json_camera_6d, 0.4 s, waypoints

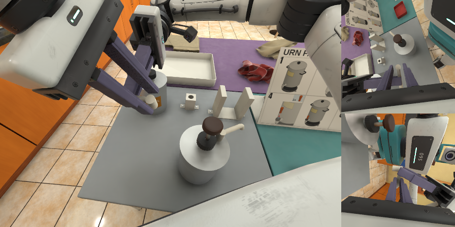R -80 -38 266, -25 91 -32, -8 -35 -94, 11. L -43 -28 252, 40 38 84, -21 93 -32, 34. Base. Head -17 50. Camera 475, 0 -64 -77
{"right": {"position": [-0.080, -0.038, 0.266], "rotation": [0.965, 0.211, -0.156, -0.076, -0.346, -0.935], "gripper": 0.011}, "left": {"position": [-0.043, -0.028, 0.252], "rotation": [0.893, 0.047, -0.448, -0.208, 0.925, -0.317], "gripper": 0.034}, "base": [0.000, 0.000, 0.000], "head": [-0.301, 0.872]}

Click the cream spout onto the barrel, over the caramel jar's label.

{"right": {"position": [-0.080, -0.038, 0.265], "rotation": [0.965, 0.211, -0.156, -0.076, -0.346, -0.935], "gripper": 0.000}, "left": {"position": [-0.037, -0.022, 0.265], "rotation": [0.893, 0.046, -0.448, -0.207, 0.925, -0.318], "gripper": 0.034}, "base": [-0.001, 0.000, 0.000], "head": [-0.299, 0.870]}
